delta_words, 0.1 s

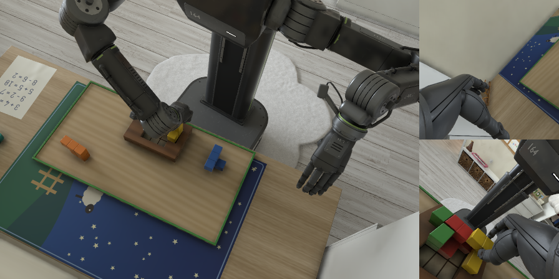R -33 919 503, 2 100 -1, 43 0 90, 12, tips 14 22 104, 13 55 106, 6 37 53, -8 36 47, -18 35 43. L 269 695 282, 0 100 0, 53 0 85, 81, tips 13 10 103, 18 -89 104, 3 -90 105, -11 -90 102, -24 -88 86. Base. Camera 1006, 6 90 44, 100 -7 0

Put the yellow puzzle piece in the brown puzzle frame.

R down 6 tipaway 0 close 12t501509498i502489497m500500500r500500500l501499501 L right 0 tipaway 0 B500500500
